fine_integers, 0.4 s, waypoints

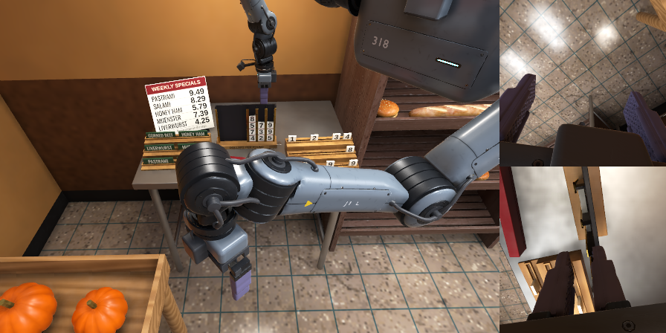R -37 -554 239, 0 0 -100, -64 -77 0, 22. L 569 -3 392, 0 0 -100, 0 -100 0, 94. Base. Camera 696 232 857, -47 -57 -68, -76 65 -2
-3692,-55438,23913,29488,-10724,-34,2190,56865,-301,39168,31409,-1,16,9400,0,0,0

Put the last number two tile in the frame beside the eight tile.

-12385,-44208,21541,29625,-10406,-64,2190,56832,-276,39155,31412,0,12,9400,-7,8,-2
